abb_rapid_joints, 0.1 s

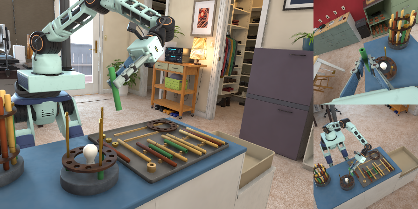R joints -26 53 -14 62 -44 78 -60, 679 -9 1024, 17 -79 -59, -98 -10 -15, 16. Torso joints 328. Base. Camera 1232 -363 1131, -71 66 -25, 67 74 7
MoveAbsJ [-26.5,52.7,-13.8,61.6,-44.0,77.8,-59.9], vmax, fine, tool0;
g_MoveTo 15.8;
Set_torso [327.6];
Set_base [0.0,0.0,0.0];

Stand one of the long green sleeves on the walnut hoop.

MoveAbsJ [-25.9,50.0,-16.2,69.2,-51.7,71.8,-66.5], vmax, fine, tool0;
g_MoveTo 0.0;
Set_base [-0.2,-0.1,0.0];
